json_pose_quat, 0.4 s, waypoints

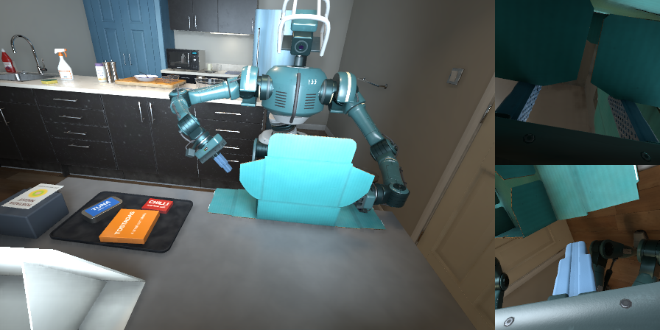R 436 -243 76, 8 69 -72, -11 -71 -69, 0. L 530 104 83, 2 -100 -2, 100 2 1, 73. Base. Camera 1172 -114 477, -89 -7 -46, -10 99 5
{"right": {"position": [0.436, -0.243, 0.076], "rotation": [0.374, -0.925, 0.068, -0.018], "gripper": 0.000}, "left": {"position": [0.530, 0.104, 0.083], "rotation": [0.504, 0.503, 0.505, -0.488], "gripper": 0.073}, "base": [0.000, 0.000, 0.000]}

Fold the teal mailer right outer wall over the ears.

{"right": {"position": [0.437, -0.242, 0.075], "rotation": [0.374, -0.925, 0.069, -0.017]}, "left": {"position": [0.542, 0.111, 0.072], "rotation": [0.501, 0.505, 0.510, -0.484], "gripper": 0.074}, "base": [-0.012, -0.007, 0.000]}
